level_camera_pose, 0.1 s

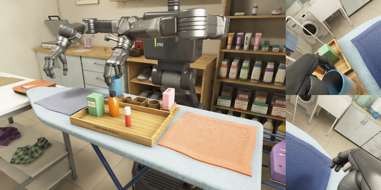R -411 246 901, 5 99 -9, -55 -5 -84, 51, tips 15 14 124, 24 79 125, 7 80 125, -10 40 66, -22 39 60. L -127 250 792, -2 100 1, 45 0 89, 53, tips 15 -11 124, 24 -79 126, 6 -79 125, -10 -42 56, -22 -42 51. Base. Camera 1234, -1 37 93, 100 2 0
R397561475505599491445495416051t500500500i500500500m500500500r500500500l500500500 L468562448498600501545500589053t500500500i500500500m500500500r500500500l500500500 B500500500

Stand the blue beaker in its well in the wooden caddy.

R397562475505599491445495416051 L468565448498600501545500589038t501485498i499507499m500507498r500500501l501500500
